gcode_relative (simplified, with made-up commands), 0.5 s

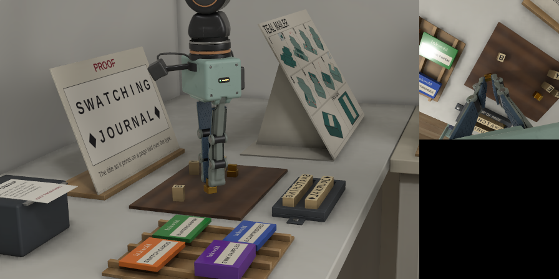R 490 223 60, 0 0 -100, 81 -59 0, 15. Camera -37 1144 377, 49 -84 -24, -87 -49 -3

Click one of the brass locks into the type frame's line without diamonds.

G91 G1 X-37.3 Y-56.3 Z19.5 A0.0 B0.6 C16.4 S0.2
